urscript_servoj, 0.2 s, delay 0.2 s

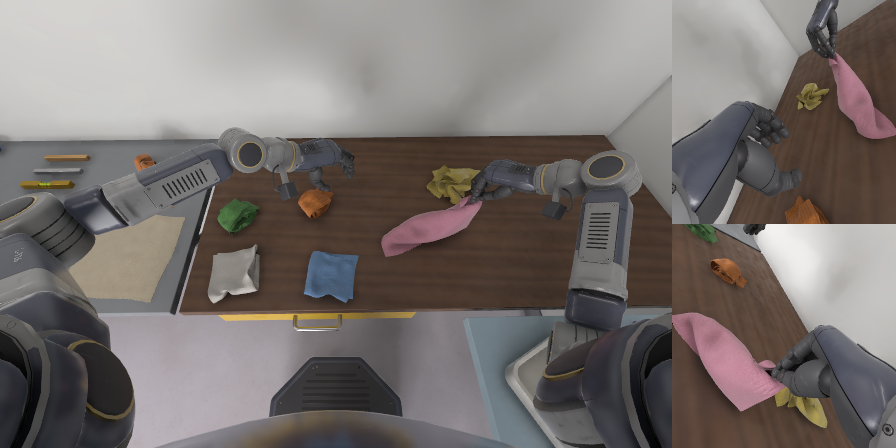R joints 63 41 -42 79 71 -86 -59, 513 -344 942, 14 14 -98, 68 71 20, 0, tips 14 50 123, 22 50 125, 3 52 127, -13 47 122, -27 49 109. L joints 39 71 -93 89 91 -32 -23, 536 -3 983, 16 -31 -94, -43 83 -34, 45, tips 15 -17 124, 21 -77 125, 4 -77 125, -12 -77 122, -28 -79 109. Torso joints 623. Base. Head 0 57. Camera 103 -1 1470, 54 0 -84, 0 -100 0
servoj([1.1046, 0.7151, -0.7330, 1.3819, 1.2329, -1.4969, -1.0285]) # right
rq_move(255) # right
set_thumb([0.014, 0.050, 0.123]) # right
set_index([0.022, 0.050, 0.125]) # right
set_middle([0.003, 0.052, 0.127]) # right
set_ring([-0.013, 0.047, 0.122]) # right
set_little([-0.027, 0.049, 0.109]) # right
servoj([0.6825, 1.2457, -1.6164, 1.5471, 1.5816, -0.5567, -0.4032]) # left
rq_move(135) # left
set_thumb([0.015, -0.017, 0.124]) # left
set_index([0.021, -0.077, 0.125]) # left
set_middle([0.004, -0.077, 0.125]) # left
set_ring([-0.012, -0.077, 0.122]) # left
set_little([-0.028, -0.079, 0.109]) # left
set_torso([0.623])
set_base([0.000, 0.000, 0.0000])
set_head([-0.0009, 1.0012])

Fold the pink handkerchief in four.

servoj([1.1003, 0.7167, -0.7245, 1.4237, 1.2392, -1.5105, -0.9877]) # right
set_thumb([0.020, 0.082, 0.102]) # right
set_index([0.019, 0.028, 0.114]) # right
set_middle([0.005, 0.037, 0.119]) # right
servoj([0.7101, 1.2302, -1.6026, 1.5527, 1.6129, -0.5726, -0.4619]) # left
rq_move(134) # left
set_thumb([0.015, -0.016, 0.124]) # left
set_base([0.000, 0.000, -0.0001])
